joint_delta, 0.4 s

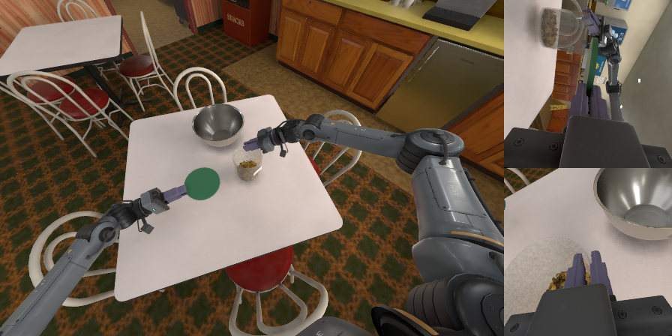R joints 76 56 -96 87 -20 19 72, 634 -211 899, 45 71 -54, 82 -56 -6, 11. L joints 55 45 -78 79 -14 56 141, 541 86 919, 0 -100 0, 0 0 100, 7. Torso joints 444. Base. Head -26 60. Camera 220 -30 1481, 45 -22 -86, -44 -90 0

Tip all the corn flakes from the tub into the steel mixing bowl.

R545519491537484479497489 L499498500498501501499499 T501 B500500500
